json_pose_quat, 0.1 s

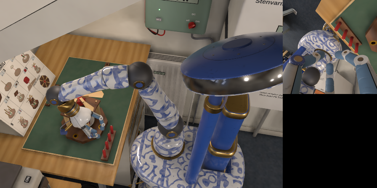R 359 90 1004, -53 -1 -85, 23 -96 -13, 26, tips 0 -21 147, 18 11 146, -18 10 146. Base. Camera 52 721 2062, 12 -63 -77, -98 -19 0
{"arm": {"position": [0.359, 0.090, 1.004], "rotation": [0.031, -0.952, -0.131, 0.277], "gripper": 0.026, "thumb": [0.000, -0.021, 0.147], "index": [0.018, 0.011, 0.146], "middle": [-0.018, 0.010, 0.146]}, "base": [0.000, 0.000, 0.000]}

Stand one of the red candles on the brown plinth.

{"arm": {"position": [0.348, 0.103, 0.967], "rotation": [-0.036, -0.948, 0.031, 0.315], "thumb": [0.000, -0.022, 0.147], "index": [0.018, 0.011, 0.147]}}
